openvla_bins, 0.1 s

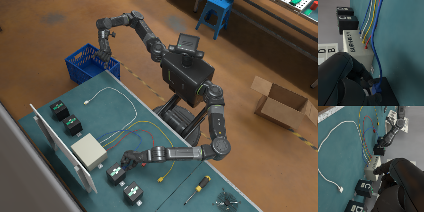R -361 -269 1396, -58 78 25, 70 63 -34, 72, tips 15 -12 123, 15 106 124, 6 43 74, -10 40 67, -22 39 60. L -180 315 1192, -58 77 26, 69 64 -34, 7, tips 16 -31 124, 16 -61 125, 6 -45 63, -10 -43 56, -22 -42 51. Base. Camera 1221, 11 -57 -82

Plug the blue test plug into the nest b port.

128 128 128 128 128 128 190 128 128 128 128 128 128 128 128 128 128 128 128 128 128 128 129 126 127 128 128 128 23 128 130 128 127 126 127 128 128 128 128 128 128 128 128 128 128 128 128
